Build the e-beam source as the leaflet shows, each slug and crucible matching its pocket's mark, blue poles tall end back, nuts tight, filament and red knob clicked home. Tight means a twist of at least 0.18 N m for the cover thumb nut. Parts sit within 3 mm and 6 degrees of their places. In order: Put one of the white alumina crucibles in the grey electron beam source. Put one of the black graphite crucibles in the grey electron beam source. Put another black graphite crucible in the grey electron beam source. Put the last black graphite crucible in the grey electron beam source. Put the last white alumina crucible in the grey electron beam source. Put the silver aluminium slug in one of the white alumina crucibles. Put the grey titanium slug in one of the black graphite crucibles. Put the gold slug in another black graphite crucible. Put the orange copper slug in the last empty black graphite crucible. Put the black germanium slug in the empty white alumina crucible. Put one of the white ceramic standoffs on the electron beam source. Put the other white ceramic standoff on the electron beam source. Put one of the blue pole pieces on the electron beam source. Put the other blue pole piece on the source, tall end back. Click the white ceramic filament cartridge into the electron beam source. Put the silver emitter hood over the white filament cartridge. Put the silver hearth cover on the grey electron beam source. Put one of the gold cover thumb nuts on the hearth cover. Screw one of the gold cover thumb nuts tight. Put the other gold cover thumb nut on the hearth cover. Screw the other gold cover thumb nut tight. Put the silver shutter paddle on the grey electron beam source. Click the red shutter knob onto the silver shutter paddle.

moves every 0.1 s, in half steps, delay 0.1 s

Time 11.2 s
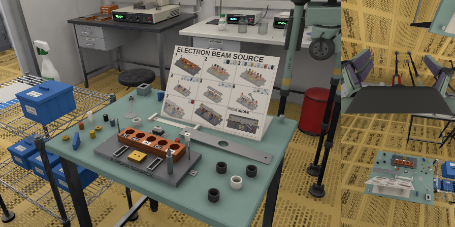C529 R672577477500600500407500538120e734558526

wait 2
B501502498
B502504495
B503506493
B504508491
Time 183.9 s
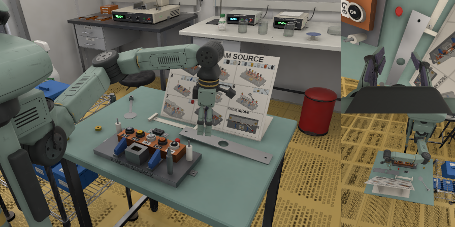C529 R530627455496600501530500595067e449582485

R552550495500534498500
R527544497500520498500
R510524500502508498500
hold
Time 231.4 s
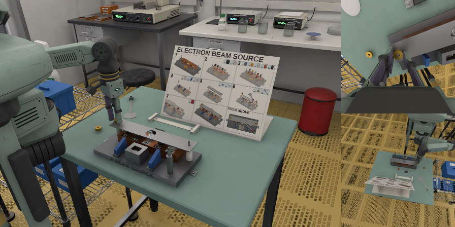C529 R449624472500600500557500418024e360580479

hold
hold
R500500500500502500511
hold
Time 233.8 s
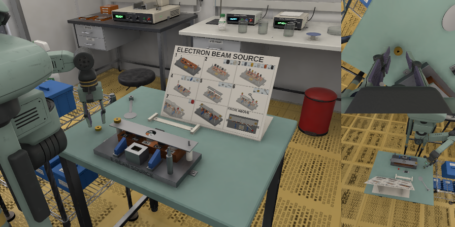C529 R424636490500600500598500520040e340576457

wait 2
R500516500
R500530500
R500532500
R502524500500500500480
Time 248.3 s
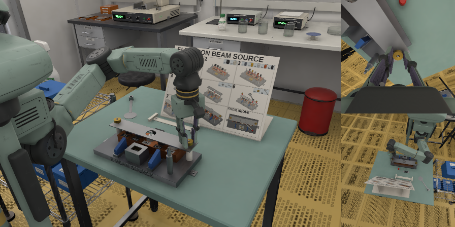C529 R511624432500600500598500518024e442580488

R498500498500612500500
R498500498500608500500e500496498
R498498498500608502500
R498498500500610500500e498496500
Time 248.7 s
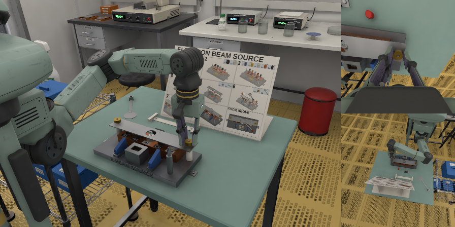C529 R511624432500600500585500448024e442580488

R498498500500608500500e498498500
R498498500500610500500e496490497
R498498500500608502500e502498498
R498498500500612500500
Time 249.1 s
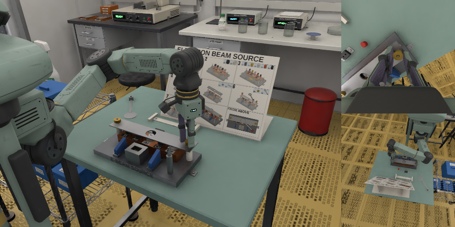C529 R511624432500600500522500402024e442580487

R498498500500608500500
R498498500500584500500
R498498500500542500500
hold
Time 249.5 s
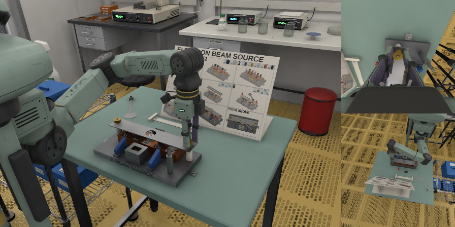C529 R511624432500600500446500416024e444586488

hold
R498498500500500500510
R498498500500500500507
hold
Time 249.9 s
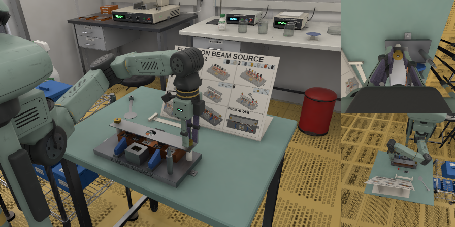C529 R511623432500600499444500417027e444586488

hold
R502500500500492500500
R502500500500454500500
R500500500500416500500
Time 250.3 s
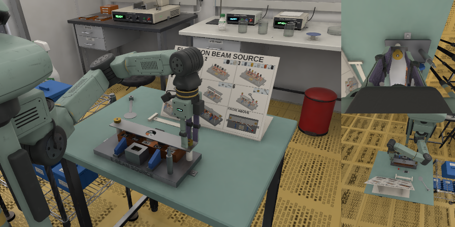C529 R511623432500600500449500414034e443584488

R498500500500396500500e483458495
R500500500500390500500
R500500500500390500500
R500500500500394500500
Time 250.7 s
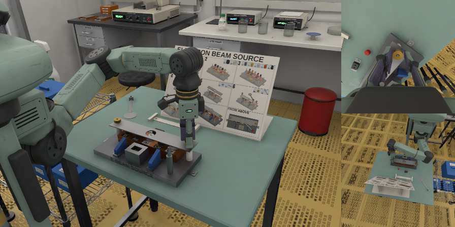C529 R511623432500600500514500401031e441578487

R500500502500394500500
R500498500498392500500e494488497
R500500500498392500500e500500500
R500502500500394500500e502506502
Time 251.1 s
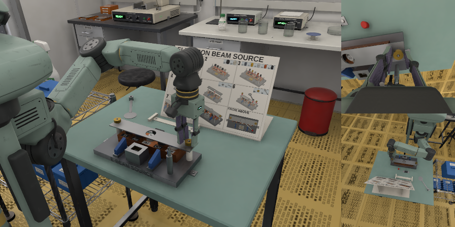C529 R511623432500600500581500441031e439571486

R500500500500392500500
R500500500500394500500e500500500
R500498500500392500500e500498500
R500500500498394500500e502506502
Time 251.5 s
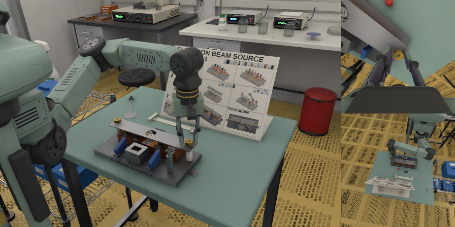C529 R511623432500600500598500518031e439571485

R500500500500392500500e498496500
R500500500500392500500e502504500
R500500500500392500500e500498498
R500500500500394500500e502504500
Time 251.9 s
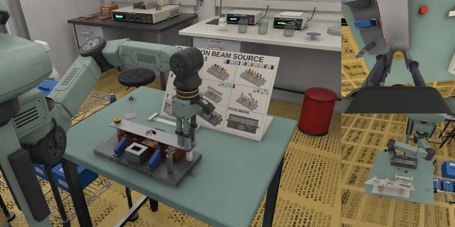C529 R511623432500600500556500583031e439571486

R500500500500394500500e498496500
R500500500500392500500e500504502
R500500500500390500500e498496500
R500500500500392500500e504506501
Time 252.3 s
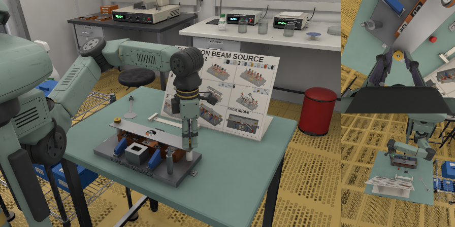C529 R511623432500600500480500598031e439571486

R500500500500392500500e498496500
R500500500500392500500e502504500
R500500500500390500500e498496500
R500500500500398500500e502508502
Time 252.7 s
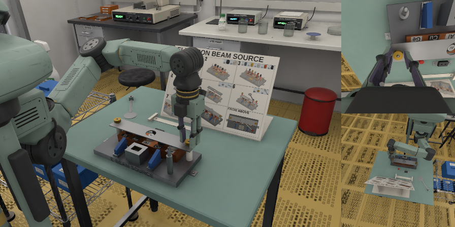C529 R511623432500600500416500554031e439571486

R500500500500436500500e503514505
R500500500
R500500500500496500500
R500500500500500500490
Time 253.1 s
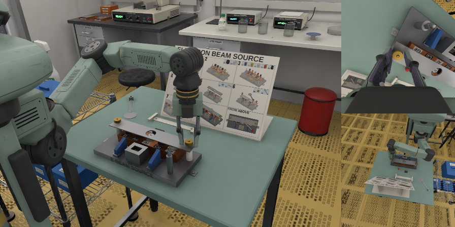C529 R511623432500600500400500508031e439573486

hold
hold
hold
R498500500500506500500
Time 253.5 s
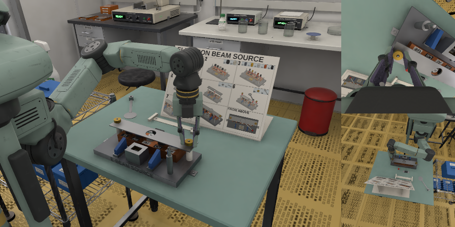C529 R511623432500600500400500508025e439573486

R498500500500544500496
R500500500500586500500
R500500500500604500500
R500500500500606500500
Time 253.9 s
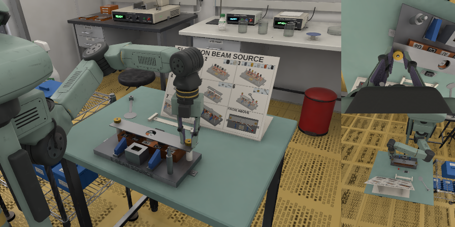C529 R511623432500600500413500549024e441578487

R500500500500606500500e504512503
R498500500500610500500
R498500500500606500500e500496498
R498500498500606502500
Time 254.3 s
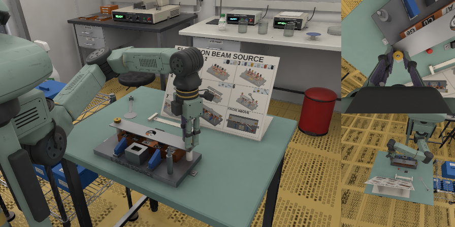C529 R511623432501600500465500594024e442581488

R498500498500610500500e500496498
R498500498500608500500e498496500
R498500498500608500500e502504500
R498500498500608502500e502498498
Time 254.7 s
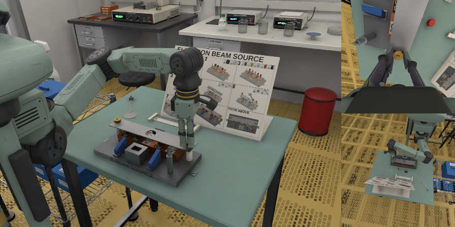C529 R511623432501600500551500586024e442580488

R498500498500608502500
R498500498500606500500e498496500
R498500498500608500500
R498500498500610500500e498496500
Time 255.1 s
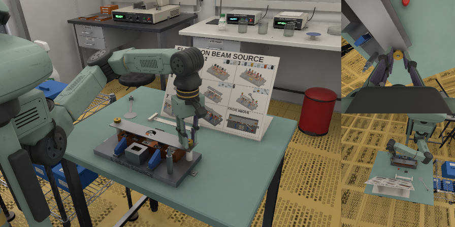C529 R511623432500600500594500534024e442580488

R498500500500608502500e498496500
R498500500500608500500e502504500
R498498500500610500500e500500500
R498498500500608500500e500496498
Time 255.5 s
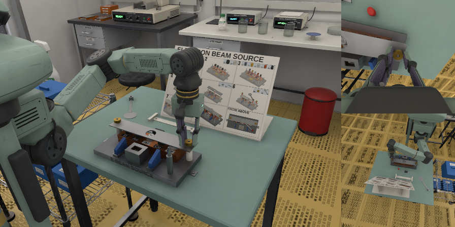C529 R511624432500600500584500446024e442581488

R498498500500610500500e499488496
R498498500500608500500
R498498500500608500500e500496498
R498498500502608500500e502498498
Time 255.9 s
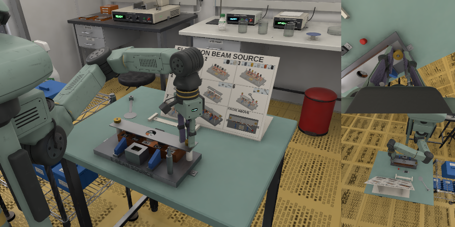C529 R511624432500600500520499402024e442580488

R498498500502608500500
R498498500500602500500
R498498500500564500500
R498498498500522500500
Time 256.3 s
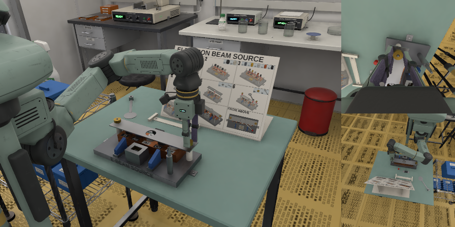C529 R511624432500600500453500412024e443584488

hold
hold
R500500500
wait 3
R500500500500500500510
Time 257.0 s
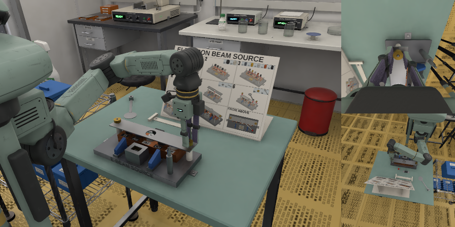C529 R511624432500600500444500417024e444585488

R500500500500500500507
hold
hold
R500500500500484500500
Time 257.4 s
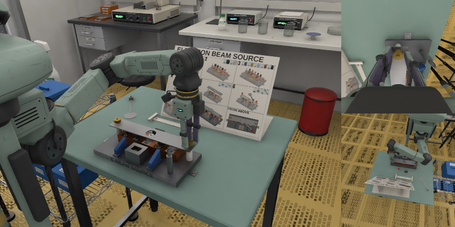C529 R511624432500600500444500417031e444585488

R500498500500442500500
R498498500500408502500
R498498500500396500500
R500500500500390500500
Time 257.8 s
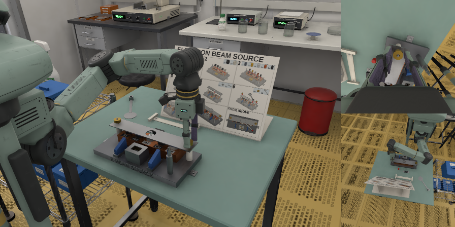C529 R511623432500600500488500401031e442579487

R500500498500390500500
R500500500498392500500
R500500500500390500500e489472494
R500500500500392500500e494486497
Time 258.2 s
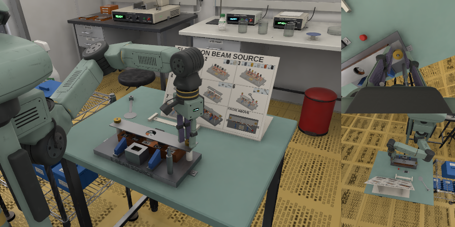C529 R511624432500600500564500423031e439572486

R502500500500392500500e500500500
R500500500500394500500e498502502
R500500500500394500500e496492497
R500500500500394500500e498496500
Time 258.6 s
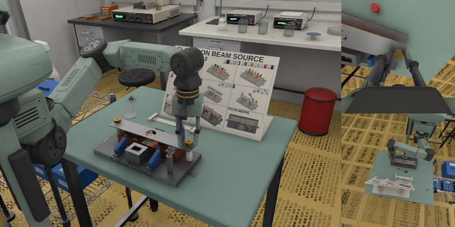C529 R511623432500600500600500492031e439571485

R500500500500390500500e498496500
R500500500500394500500e500504502
R500500500500392500500e498498500
R500500500500392500500e500504502
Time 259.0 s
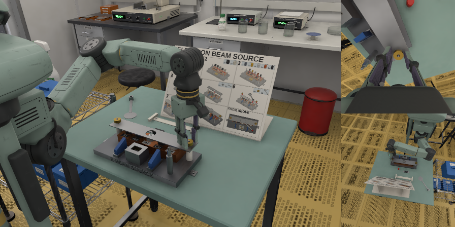C529 R511624432500600500581500559031e439571485

R500500500500390500500e498498500
R500500500500392500500e502506502
R500500500500392500500e500498500
R500500500500394500500e502502500
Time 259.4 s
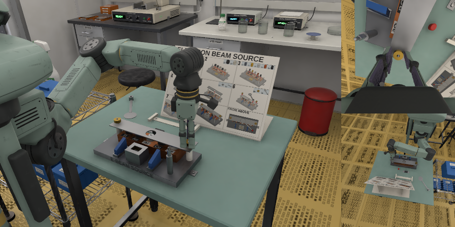C529 R511623432500600500503500600031e439571486

R498500500500394500500e498496498
R500500500500394500500e502504500
R500500500500394500500e500498500
R500500500500392500500e502502500
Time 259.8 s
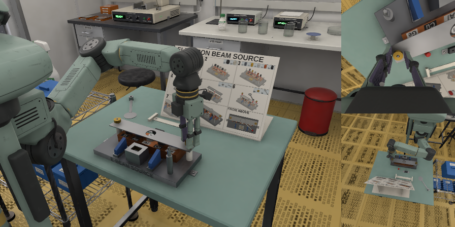C529 R511623432500600500438500579031e439571486

R500500500500392500500e500498498
R500500500500410500500e504510503
R500500500500450500500
R500500500500486500500
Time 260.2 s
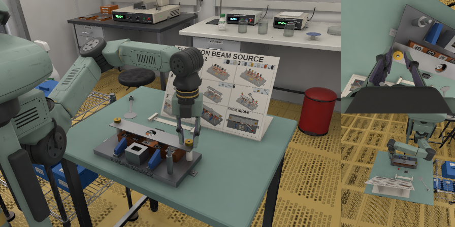C529 R511623432500600500401500514031e439572486

hold
R500500500500500500490
hold
hold
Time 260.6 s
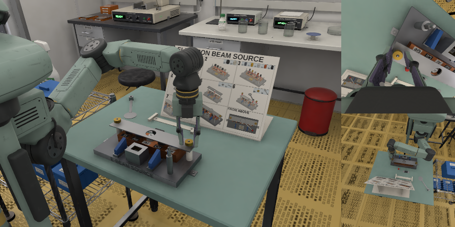C529 R511623432500600500400500508030e439572486

hold
hold
hold
R500500500500516500496
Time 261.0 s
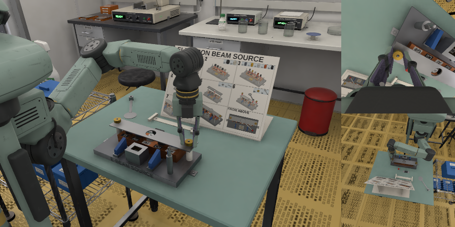C529 R511623432500600500400500508024e439572486

R500500500500558500500e511528506
R500500500500592500500
R500500500500606500500
R500500500500606500500e508520503
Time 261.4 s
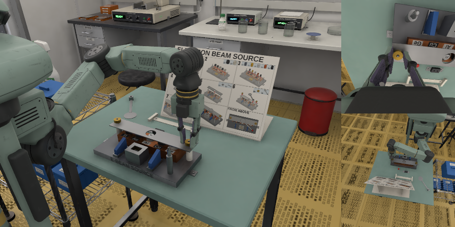C529 R511623432500600500415500553024e441577487

R500500498500608500500e504508501
R500500498500608500500e504508501
R500500498500610500500e500500500
R500500498500608500500
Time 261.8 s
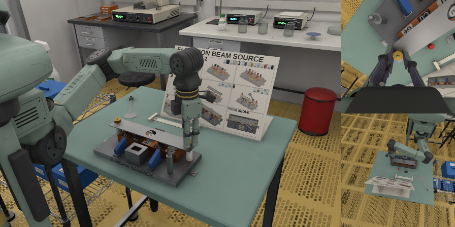C529 R511624432500600500478500598024e442580488

R500500498500610500500e500496498
R498498498500608502500e500494498
R498498498500608500500e498496500
R498498498500608500500e500500500
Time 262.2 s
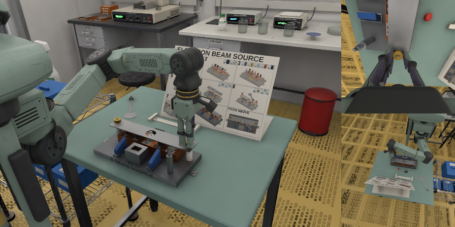C529 R511624432500600500564500577024e442580488

R498498498500608500500e504508501
R498498498500608502500e500498500
R498498498500608502500
R498498498500608500500e498494500
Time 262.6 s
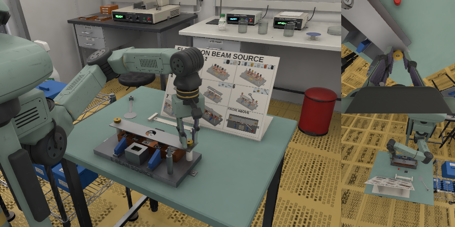C529 R511624432500600500600500507024e442581488

R498498498500608500500e498496500
R498498498500606500500e498496500
R498498500500610502500e500500500
R498498500500610502500e502504500
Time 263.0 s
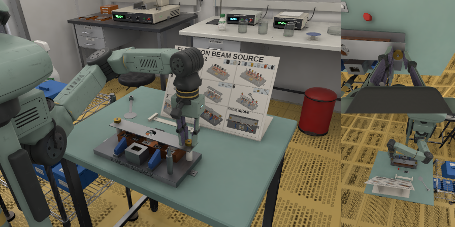C529 R511624432500600500581500442024e442580488

R498498500500608500500e500496498
R498498500500606500500e498496500
R498498500500606500500e498490498
R498498500500610500500
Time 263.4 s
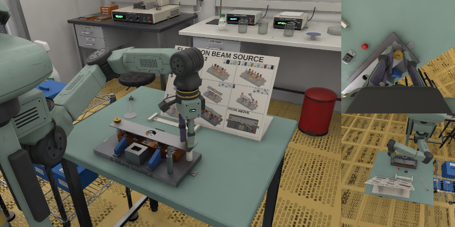C529 R511624432500600500514500401024e442580488

R498498500500610500500
R498498500500592500500
R498498500500548500500
R500498500500514500500
